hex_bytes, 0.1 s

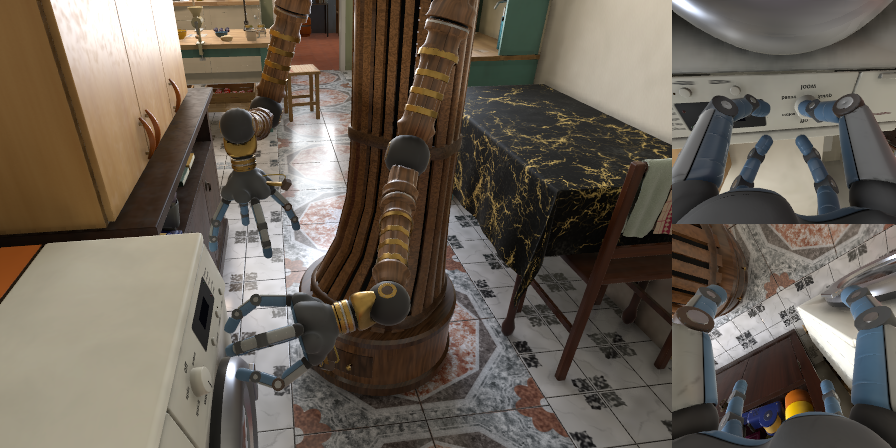R -209 627 989, 7 99 -12, -91 2 -42, 195, tips 0 -110 179, 109 0 179, 0 109 179, -109 0 179. L -174 607 577, -96 17 -24, 29 68 -68, 61, tips 0 41 179, 40 0 178, 0 -40 178, -40 0 178. Camera 1373, 0 52 86, 100 0 0

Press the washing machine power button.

8037FF8008008007FF00080080080080080080080080080080080080089279283780977A809988800800800800800800800800800800800800
